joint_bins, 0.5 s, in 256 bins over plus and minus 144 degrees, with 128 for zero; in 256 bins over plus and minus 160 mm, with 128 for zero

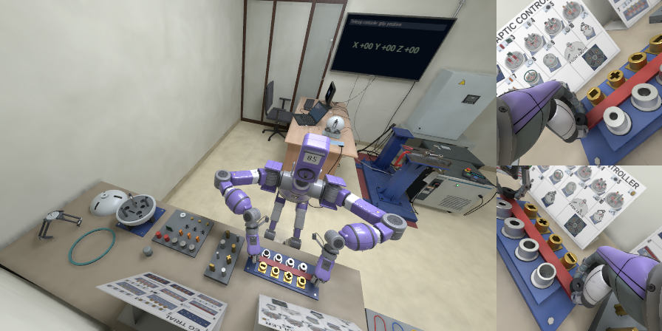R joints 141 60 -102 122 71 -58 45, 526 -157 52, -1 0 -100, 92 40 -1, 22, tips 13 29 124, 24 65 125, 6 65 124, -10 41 58. L joints 147 55 -109 124 64 -66 69, 529 152 52, -1 1 -100, -99 14 1, 22, tips 15 -29 124, 24 -65 124, 6 -67 125, -10 -42 58. Torso joints 255. Base. Camera 961 -102 1000, -75 -21 -63, -31 95 6

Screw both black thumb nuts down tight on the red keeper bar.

127 116 129 128 122 100 174 18 129 128 128 128 128 128 128 128 128 128 129 126 122 131 133 115 162 139 61 19 127 127 128 128 128 128 128 128 128 127 127 127 130 128 128 128
